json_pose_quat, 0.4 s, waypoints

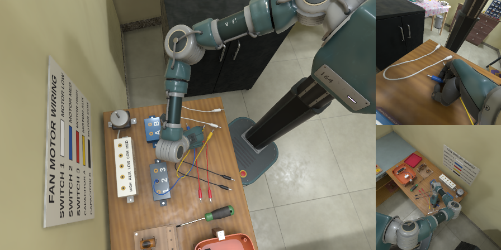R 363 -209 -4, -12 -33 -94, -94 33 1, 9, tips 18 30 106, 18 65 108, 6 43 74, -10 40 66, -21 39 60. Base. Camera 578 -34 865, -25 -22 -94, -77 64 6
{"arm": {"position": [0.363, -0.209, -0.004], "rotation": [0.148, 0.570, -0.802, 0.101], "gripper": 0.009, "thumb": [0.018, 0.030, 0.106], "index": [0.018, 0.065, 0.108], "middle": [0.006, 0.043, 0.074], "ring": [-0.010, 0.040, 0.066], "little": [-0.021, 0.039, 0.060]}, "base": [0.000, 0.000, 0.000]}

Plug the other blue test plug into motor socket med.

{"arm": {"position": [0.362, -0.209, -0.005], "rotation": [0.149, 0.570, -0.801, 0.101], "gripper": 0.001, "thumb": [0.018, 0.034, 0.107], "index": [0.019, 0.057, 0.108], "middle": [0.006, 0.044, 0.073], "little": [-0.021, 0.039, 0.059]}}
